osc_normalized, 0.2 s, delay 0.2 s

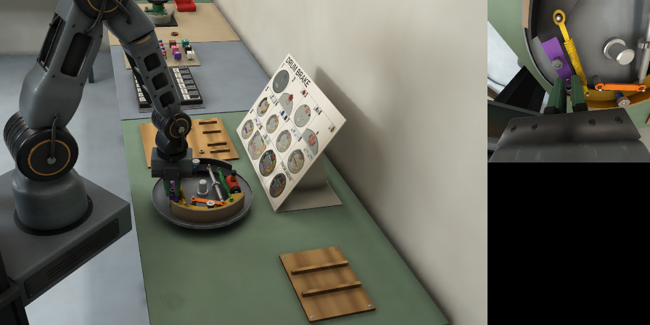R 322 -99 72, 0 0 -100, 64 -77 0, 12. Base. Camera -394 -749 807, 70 44 -56, 57 -82 7

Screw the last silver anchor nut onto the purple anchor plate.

[0.004, 0.000, -0.001, -0.013, 0.006, -0.697, 1.00, 0.000, 0.000, 0.000]
